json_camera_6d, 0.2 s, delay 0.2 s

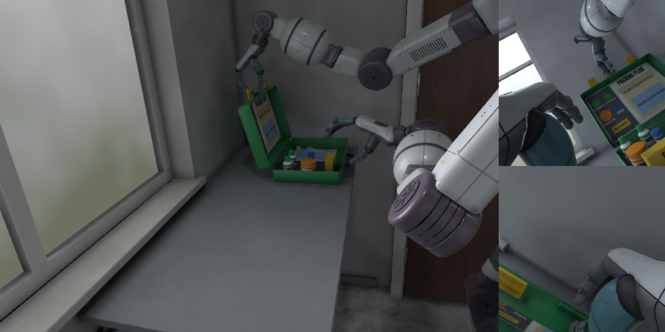R 21 -304 1459, 32 91 28, -90 19 40, 25, tips 22 35 153, 30 80 155, 6 81 155. L 299 -63 1181, -60 52 60, 63 77 -4, 96, tips 22 1 153, 29 -116 155, 6 -116 155. Base. Camera 560, -9 -93 -36
{"right": {"position": [0.021, -0.304, 1.459], "rotation": [-0.311, 0.375, -0.873, -0.896, 0.192, 0.401], "gripper": 0.025, "thumb": [0.022, 0.035, 0.153], "index": [0.030, 0.080, 0.155], "middle": [0.006, 0.081, 0.155]}, "left": {"position": [0.299, -0.063, 1.181], "rotation": [0.485, -0.360, 0.797, 0.632, 0.774, -0.036], "gripper": 0.096, "thumb": [0.022, 0.001, 0.153], "index": [0.029, -0.116, 0.155], "middle": [0.006, -0.116, 0.155]}, "base": [0.000, 0.000, 0.000]}

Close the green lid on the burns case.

{"right": {"position": [0.023, -0.298, 1.461], "rotation": [-0.310, 0.375, -0.873, -0.896, 0.191, 0.401], "gripper": 0.010, "thumb": [0.022, 0.042, 0.153], "index": [0.030, 0.070, 0.155], "middle": [0.006, 0.073, 0.155]}, "left": {"position": [0.299, -0.063, 1.181], "rotation": [0.485, -0.360, 0.797, 0.632, 0.774, -0.035], "gripper": 0.096, "thumb": [0.022, 0.000, 0.153], "index": [0.029, -0.116, 0.155], "middle": [0.006, -0.116, 0.155]}, "base": [0.000, 0.000, 0.000]}
